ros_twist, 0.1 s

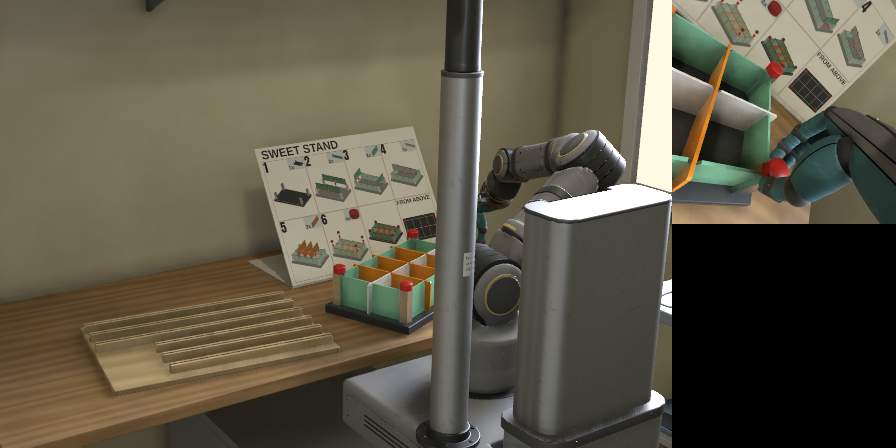R 454 -312 945, 0 0 -100, 99 -13 0, 17, tips 13 22 104, 17 52 105, 3 53 106. Base. Camera -1020 942 1597, 81 -50 -30, -53 -85 0

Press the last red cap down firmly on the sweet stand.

twist: {linear: {x: -0.006, y: -0.005, z: 0.004}, angular: {x: 0.00, y: 0.00, z: 0.00}}
gripper: {position: 0.021}
thumb: {thumb_x: -0.002, thumb_y: -0.022, thumb_z: -0.006}
index: {index_x: 0.002, index_y: 0.016, index_z: 0.001}
middle: {middle_x: -0.009, middle_y: 0.022, middle_z: 0.002}
cmd_vel: {linear: {x: 0.000, y: 0.000}, angular: {z: 0.00}}
